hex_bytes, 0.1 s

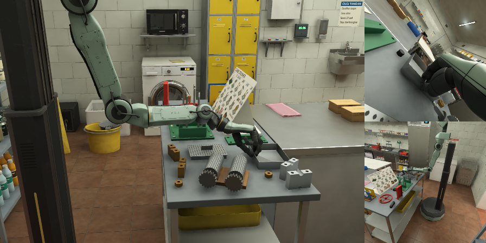R 290 576 1235, 40 88 -26, 92 -39 9, 0, tips 18 48 147, 29 64 149, 7 66 149, -14 49 70. Base. Camera 1460, 0 33 94, 100 0 0

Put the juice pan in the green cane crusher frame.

800800800800800800FFF8008008008008008008008008008008187EC800800800
